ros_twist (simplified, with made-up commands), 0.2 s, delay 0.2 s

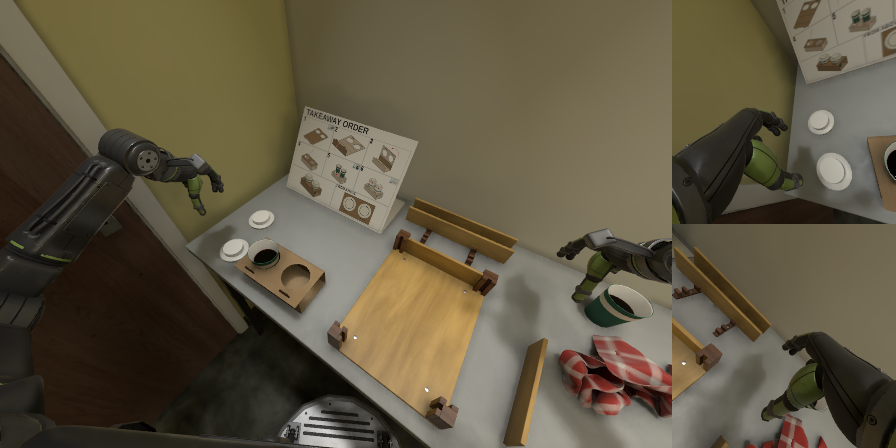R 407 -467 966, -1 0 -100, 95 -32 -1, 96, tips 15 -9 124, 24 102 125, 6 102 125, -10 40 66, -21 39 59. L 553 370 990, 0 0 -100, -100 3 0, 73, tips 15 -3 125, 23 -91 126, 6 -91 126, -10 -40 66, -21 -39 60. Base. Camera 101 6 1411, 68 5 -74, 8 -100 0

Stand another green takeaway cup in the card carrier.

right_twist: {linear: {x: -0.023, y: -0.231, z: -0.002}, angular: {x: 0.00, y: 0.03, z: -0.32}}
right_gripper: {position: 0.094}
right_thumb: {thumb_x: 0.000, thumb_y: 0.005, thumb_z: -0.002}
right_index: {index_x: 0.000, index_y: -0.005, index_z: 0.000}
right_middle: {middle_x: 0.000, middle_y: 0.000, middle_z: 0.000}
right_ring: {ring_x: 0.000, ring_y: 0.000, ring_z: 0.000}
right_little: {little_x: 0.000, little_y: 0.000, little_z: 0.000}
left_twist: {linear: {x: 0.000, y: -0.002, z: 0.001}, angular: {x: 0.00, y: 0.00, z: 0.00}}
left_gripper: {position: 0.073}
left_thumb: {thumb_x: 0.000, thumb_y: 0.000, thumb_z: 0.000}
left_index: {index_x: 0.000, index_y: 0.000, index_z: 0.000}
left_middle: {middle_x: 0.000, middle_y: 0.000, middle_z: 0.000}
left_ring: {ring_x: 0.000, ring_y: 0.000, ring_z: 0.000}
left_little: {little_x: 0.000, little_y: 0.000, little_z: 0.000}
cmd_vel: {linear: {x: 0.000, y: 0.000}, angular: {z: 0.00}}
